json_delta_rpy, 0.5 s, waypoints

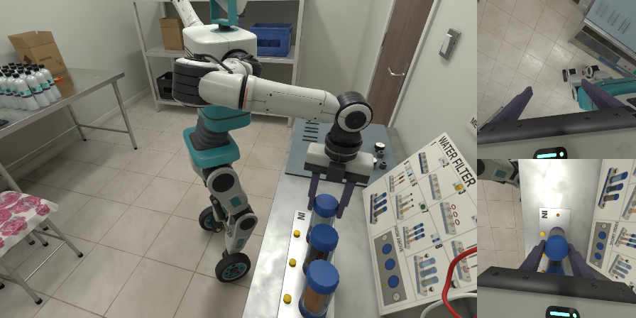R 102 -626 164, -1 0 -100, 72 -69 -1, 57. L 222 298 377, 0 0 -100, 0 -100 0, 128. Base. Camera -235 -951 633, 27 76 -59, 93 -36 -3

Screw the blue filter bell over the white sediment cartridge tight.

{"right": {"position": {"x": 5.2, "y": 0.9, "z": -1.3}, "rotation": {"roll": -1.2, "pitch": -0.4, "yaw": -61.3}, "grip": 0.37}, "left": {"position": {"x": 0.8, "y": 0.0, "z": -0.4}, "rotation": {"roll": 0.0, "pitch": 0.1, "yaw": 0.0}}, "base": {"forward": 0.1, "left": 0.0, "turn_left": 0.0}}
